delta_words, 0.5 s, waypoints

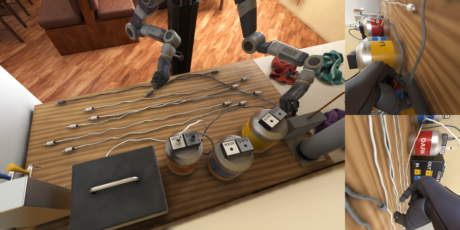R -92 670 592, -69 67 -28, 35 -2 -93, 12, tips 15 27 124, 15 66 125, 7 44 74, -10 40 66, -22 39 59. L 549 680 417, 19 69 -70, 96 0 27, 12, tips 15 -27 124, 15 -66 125, 7 -44 74, -10 -40 66, -21 -39 59. Base. Camera 736, 0 85 52, 100 0 0

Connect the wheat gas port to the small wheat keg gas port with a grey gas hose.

R left 27 down 24 near 12 ccw 12 close 1t500499500i500500500m500500500r500500500l500500500 L right 0t500500500i500500500m500500500r500500499l501500500
